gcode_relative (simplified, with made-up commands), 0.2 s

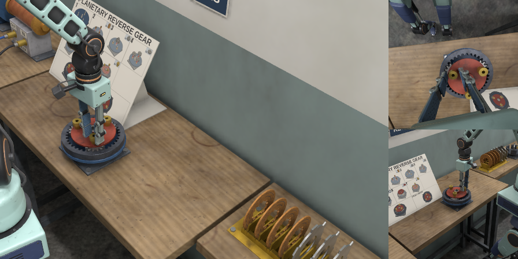R 339 196 109, 0 0 -100, -31 95 0, 35. Base. Camera -28 -714 934, 48 61 -64, 82 -57 7

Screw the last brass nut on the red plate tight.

G91 G1 X0.0 Y0.0 Z0.0 A0.0 B0.0 C0.0 S40.5
